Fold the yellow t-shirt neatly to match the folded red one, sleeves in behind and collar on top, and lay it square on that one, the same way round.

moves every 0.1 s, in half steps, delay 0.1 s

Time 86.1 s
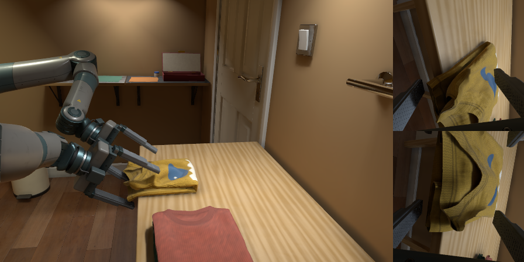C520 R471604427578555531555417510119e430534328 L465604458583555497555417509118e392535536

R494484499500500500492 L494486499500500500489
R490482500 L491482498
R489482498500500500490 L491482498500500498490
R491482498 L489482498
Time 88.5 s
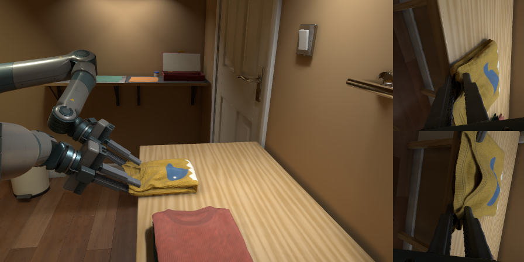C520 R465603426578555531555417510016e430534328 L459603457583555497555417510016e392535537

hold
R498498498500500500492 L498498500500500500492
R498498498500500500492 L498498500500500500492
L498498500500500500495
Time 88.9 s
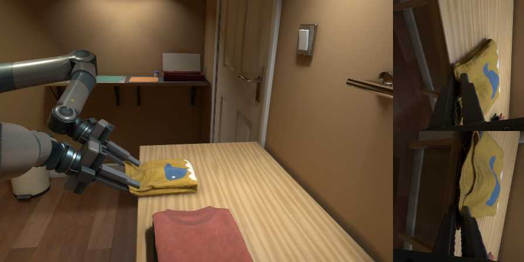C520 R465603426577555531555417510009e430534328 L459603457583555497555417510009e392535537

L498498500500500500495
hold
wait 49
R500490500500500502500 L500490500500500502500
R502480500501500504500 L502480500501500504500
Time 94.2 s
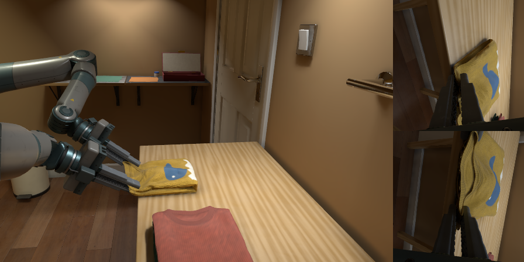C520 R465603426577555531555417510009e430534328 L459603457583555497555417510008e392535537

R504470501500500508500 L504470499499500506500
R504464501498500511500 L506464499500500508500
R509458502499500513500e489452494 L508460500499500513500
R511456502499500515500e487448495 L511456502499500515500
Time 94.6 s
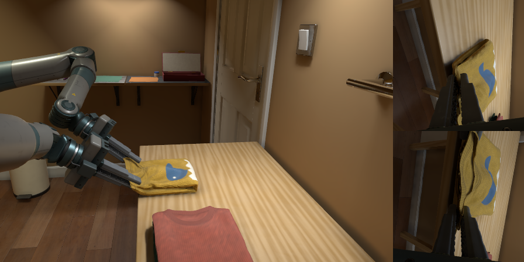C520 R466599426575558531558419510009e429530327 L460599457581558497558419510008e391530537

R513452501497500515500 L513452503497500515500
R515450501497500515500 L515450503497500515500
R517448502498500517500 L517448502496500517500
R521448504498500519500 L521446504496500517500e486446491
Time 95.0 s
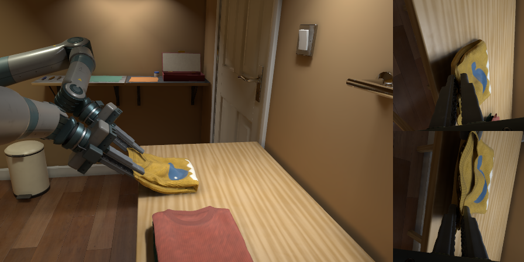C520 R468592426570565530565425511009e427520326 L463592457576565496565425511008e388522537

R524446505498500519500 L523446503496500517500e487448488
R526446505498500517500 L526446505498500519500e491454486
R528448504496500517500 L528448504498500519500e497464484
R529450504496500517500 L531450503498500517500
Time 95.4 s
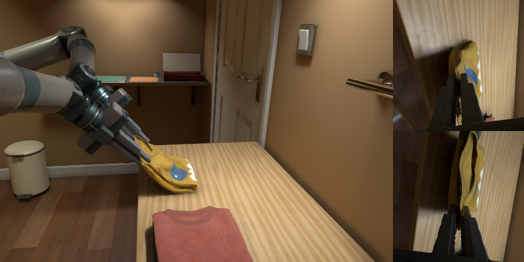C520 R473583427562573529573433512009e424512325 L467583458568573494573433512008e386512536

R532454505498500517500 L532454505496500517500
R532456505498500517500 L532458505495500515500
R532460505500500516500 L532460505497500515500
R530462506499500515500 L531464503497500515500
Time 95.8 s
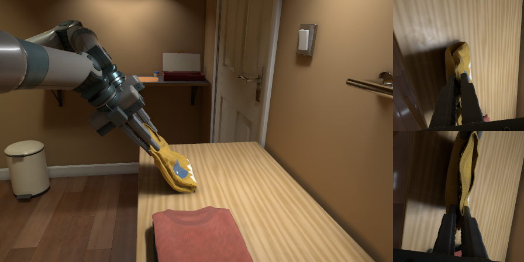C520 R478575428554580527580442514009e423508328 L473575459559580493580442514008e386508533

R530468506499500513500 L529468504499500513500
R528472504498500511500 L527472502498498511500
R523478503498500511500 L524476505498498511500
R519480502500500508500 L519480504498500509500
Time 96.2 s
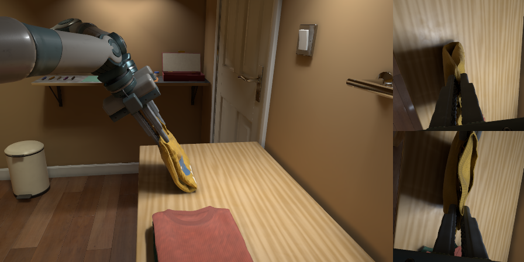C520 R484569429546585526585449514009e423507331 L479569460552585492585449514008e388506530

R511488502e501496516 L511486502
Re501496512
hold
R498496500500500500500
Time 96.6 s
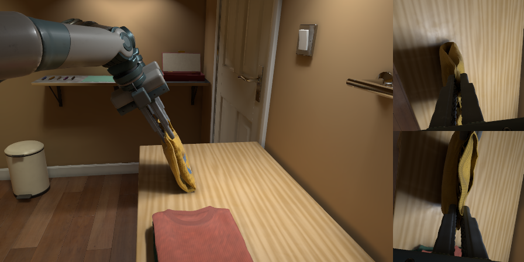C520 R487567429543587526587452514009e423506334 L481567460549587491587452515008e389507528

hold
hold
hold
hold
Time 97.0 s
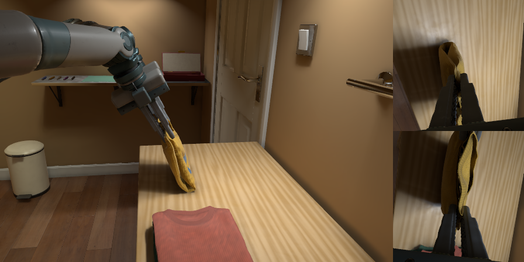C520 R487567429543587526587453515009e423506334 L481567460549587491587452515008e389507528

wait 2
R498490498e503498503 L498490498e503490493
R498474498e503482503 L498474498e503474493
R498456498e503466503 L498456498e503460493
R498440498e503454505 L496440499500500502500e503454495
R498440498e503452505 L496438501e505452495
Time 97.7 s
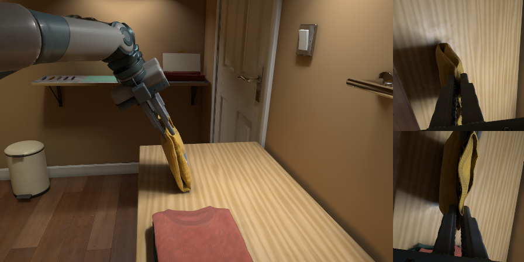C520 R487564429543587526587453515009e423502334 L481564460549587491587452515008e389502527

R498440498e503452505 L498440500e505452497
R498444500e503452505 L500444500e503452497
R498446500e503452505 L498446498e503452497
R498448498e503454505 L498448498e503454497
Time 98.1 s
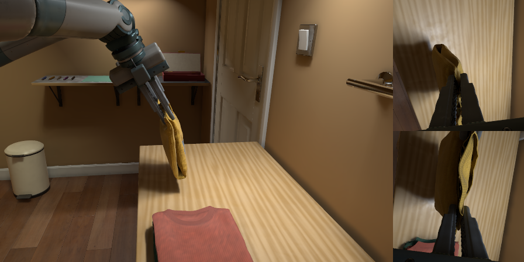C520 R487553429543587526587453515009e423493334 L481553460548587491587453515008e389493527

R498452498e503456505 L496452499e504456499
R498454498e505458505 L498454500e504458499
R498464498e505462505 L498464500e506460499
R498478500 L498478500
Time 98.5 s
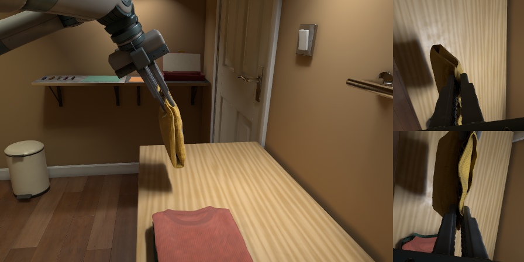C520 R487545429543587526587453515009e423484334 L481545460549587491587453515008e389484527

hold
hold
hold
hold
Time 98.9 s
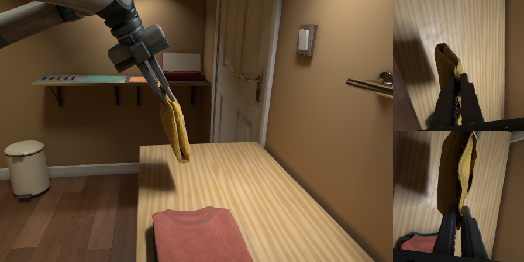C520 R487542429543587526587453515009e423481334 L481543460548587491587453515008e389481527

R496496499
R496496499
hold
hold
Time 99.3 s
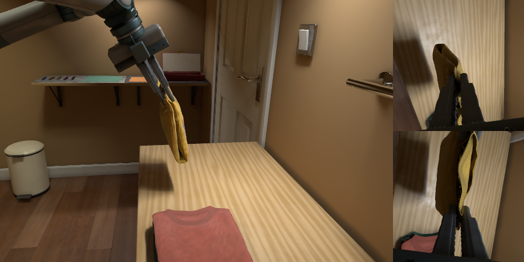C520 R487542429543587526587453515009e423481334 L481542460549587491587453515008e389481527

hold
hold
hold
hold
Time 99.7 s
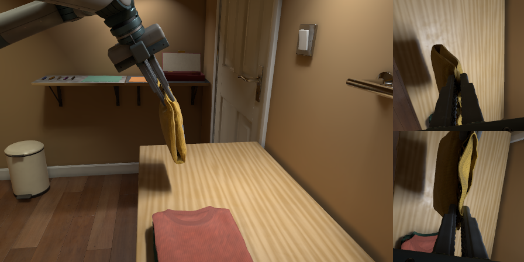C520 R487542429543587526587453515009e423481334 L481542460548587491587453515008e389481527

hold
hold
hold
hold
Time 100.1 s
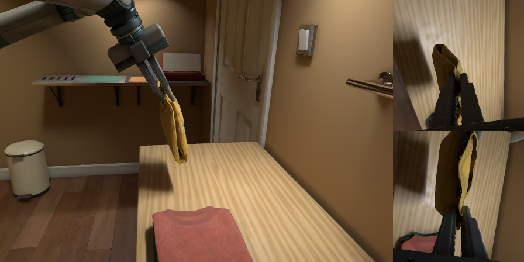C520 R487542429543587526587453515009e423481334 L481542460548587491587453515008e389481527

hold
hold
hold
hold
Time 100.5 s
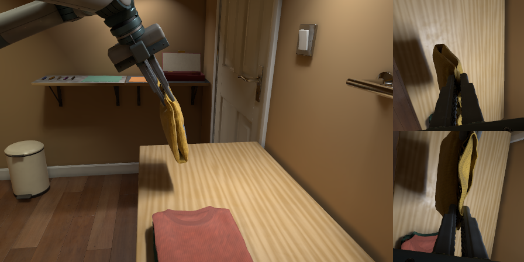C520 R487542429543587526587453515009e423481334 L481542460548587491587453515008e389481527

B502502496
B506507486
B512512474
B518518462
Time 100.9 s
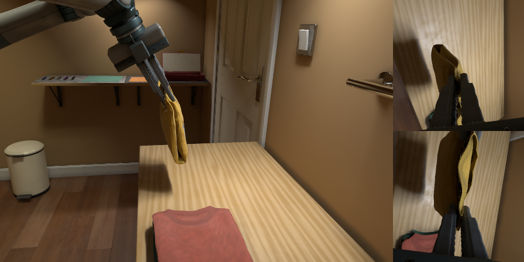C520 R488542427544586525587452513009e423481333 L483542458549587490587453513008e392481527

B523523452
B528527443
B532530435
B534532429
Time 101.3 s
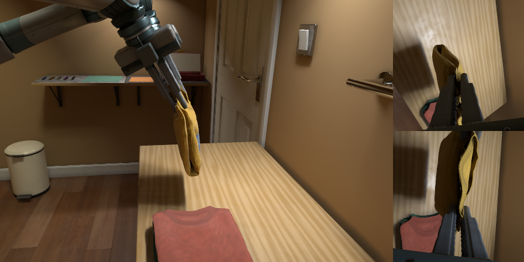C520 R497542411547587519588453501009e419481327 L496542443546587483588453501008e416481523

B536533426
B537534424
B536534425
B534533428
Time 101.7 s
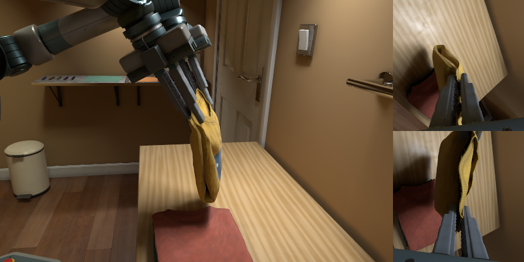C520 R506542384550587508586453481009e411481319 L512542414542587473586453481008e452481511

B532530433
B529527439
B525524447
B520520457
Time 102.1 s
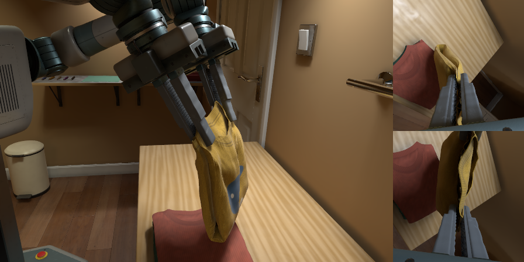C520 R508542357550587497580453464009e402481313 L521542386535587466581453464008e481481493

B514515469
B508509482
B503503493
hold
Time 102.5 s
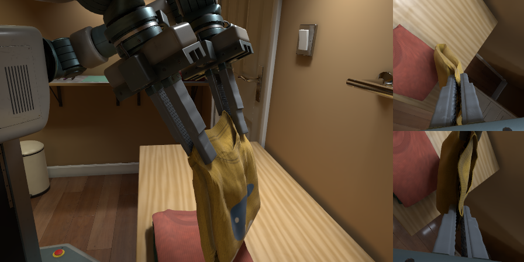C520 R507542344549587492576453456009e397481311 L523542371531587462577453456008e494481482

hold
hold
hold
hold
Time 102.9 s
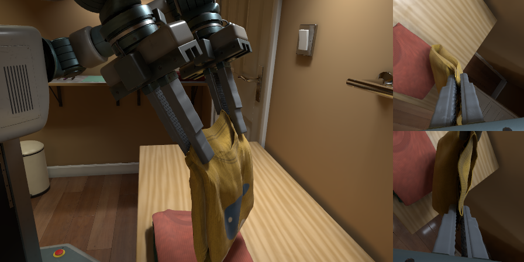C520 R507542344550587492576453455009e397481311 L522542371532587462576453456008e494481482

hold
hold
hold
R498498500
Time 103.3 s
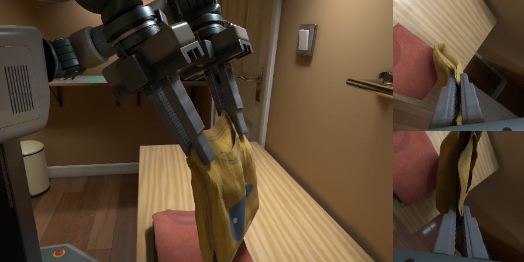C520 R507542344549587492576453456009e397481311 L523542371531587462576453456008e494481482

hold
hold
hold
hold
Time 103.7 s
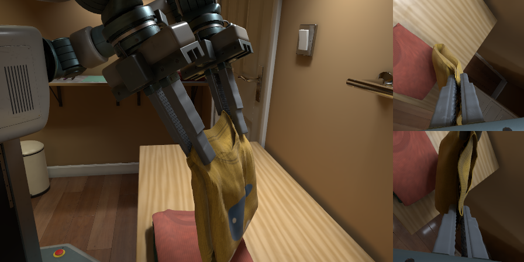C520 R507542344549587492576453456009e397481311 L523542371531587462576453456008e494481482

hold
hold
hold
hold
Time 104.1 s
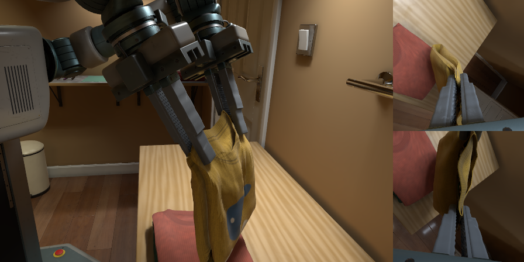C520 R507542344549587492576453456009e397481311 L523542371531587462576453456008e494481482

hold
hold
hold
hold
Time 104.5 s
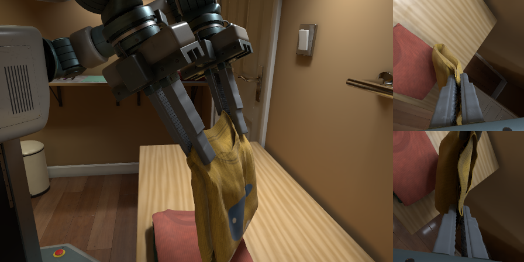C520 R507542344549587492576453456009e397481311 L523542371531587462576453456008e494481482

hold
hold
hold
hold
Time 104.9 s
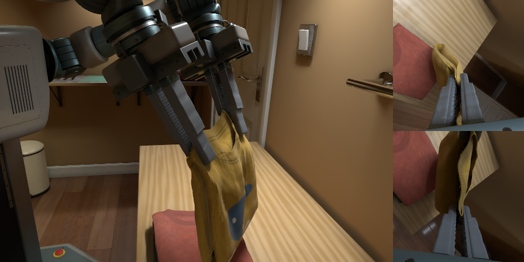C520 R507542344549587492576453456009e397481311 L523542371531587462576453456008e494481482

R494498499500504500500 L500498498500506500500
R490498500498510502500 L501498494500510500500
R487498499498514502500 L502498491500514500500
R485498499500516500500 L502498489500516500500
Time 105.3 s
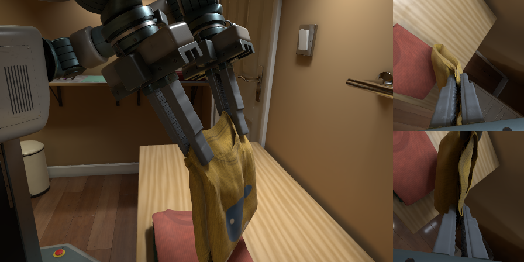C520 R506542344549587490575453453009e397480311 L523542370530587461575453453008e495481482

R485500499500520500500 L501500487500520500500
R483502498500522500500 L503502485500522500500
R482502500500524500500 L502502483500524500500
R482502500500526500500 L504502481498526500500
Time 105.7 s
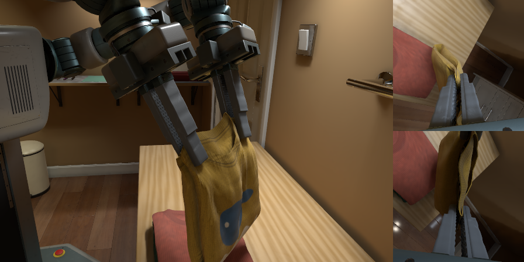C520 R504543343547587485569453445009e397478313 L524543368525587458569453444008e496484481

R482502500500528500500 L502504479498528498500
R482504500500528500500 L503504477498530498500
R480506502500530500500 L503504477500530498500
R480506502500530500500 L503506477500530500500
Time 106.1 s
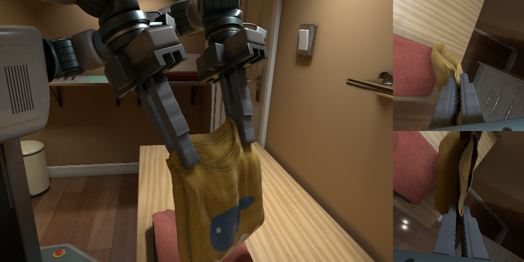C520 R501544343544587477558453434009e398476315 L525544364517587454558453434008e497489480

R482508504498532500500 L501508477500530500500e504526471
R483508506498532500500 L501510477500532500500
R485510507500532500500 L501508477500532498500
R486510509500532500500 L501510477500532498500
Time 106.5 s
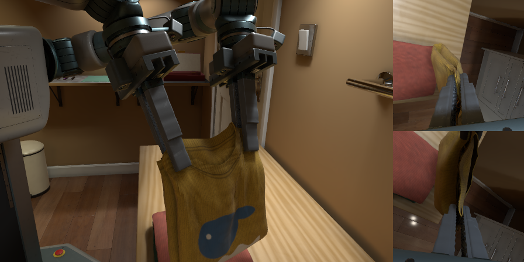C520 R498545344539587469545453424009e401474319 L526545360508587452545453424008e498493475

R488512509500530500500e525494529 L501510477500530498500
R488510509500530500500 L500512480500530500500
R488510511500528500500 L500512482500528500500
R490510510500528500500 L498512482500528500500
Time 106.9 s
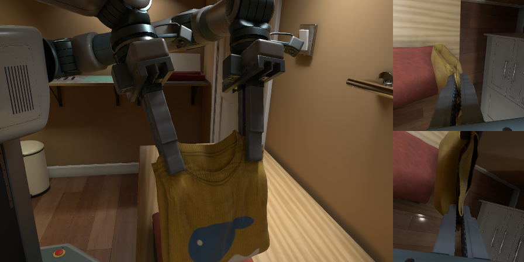C520 R496548345532587462530453417009e404472324 L526548356499587451530453417008e498498470

R492510512500526500500 L500510484500526500500
R494510511500524500500 L499510486500522500500
R493510508 L498508492500514498500
R495508503 L497506497
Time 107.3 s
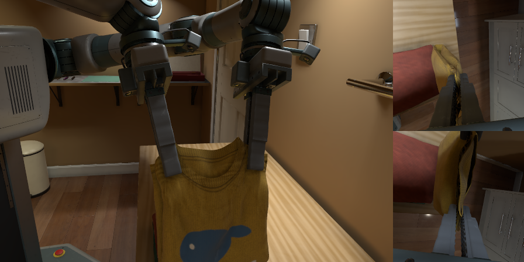C520 R496550347526587458517453413009e408472328 L527550353492587452517453413008e498503464

R496506501 L496506499
R496504499
L498502500
R498500500 L498500500
